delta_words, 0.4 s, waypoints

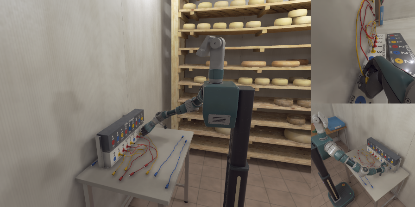R -126 703 1492, -65 72 24, -34 0 -94, 0, tips 18 36 106, 19 55 108, 6 43 74, -10 40 66, -21 39 59. Base. Camera 733, -1 27 96, 100 2 0

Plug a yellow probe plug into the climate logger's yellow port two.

R left 10 up 1 away 4t500501501i499502500m500500501r500501501l500500500 B500500499
